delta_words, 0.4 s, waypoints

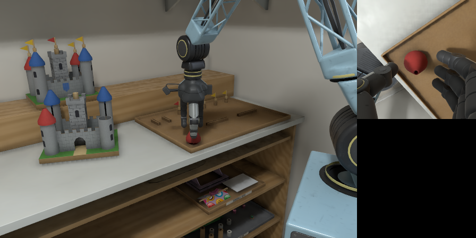R 45 388 990, 0 100 3, -1 -3 100, 67, tips 0 -46 175, 30 44 178, 0 44 178, -30 44 178. Camera 455, -1 34 94, 100 2 0

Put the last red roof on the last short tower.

R down 33 tipaway 0 open 1t500500500i500500500m500500500r500500500
